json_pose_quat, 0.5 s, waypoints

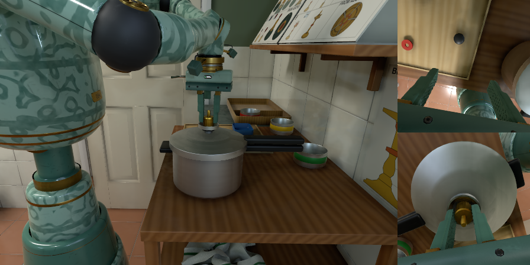R 441 -27 1029, 0 0 -100, -98 20 0, 26. L 444 208 1050, 0 0 -100, 0 -100 0, 78. Base. Camera 415 -646 1207, 0 94 -33, 100 0 1
{"right": {"position": [0.441, -0.027, 1.029], "rotation": [0.002, -0.632, 0.775, 0.000], "gripper": 0.026}, "left": {"position": [0.444, 0.208, 1.050], "rotation": [0.001, -1.000, 0.001, 0.001], "gripper": 0.078}, "base": [0.000, 0.000, 0.000]}

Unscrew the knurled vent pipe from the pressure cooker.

{"right": {"position": [0.441, -0.028, 1.029], "rotation": [0.001, -0.612, 0.791, -0.002], "gripper": 0.037}}
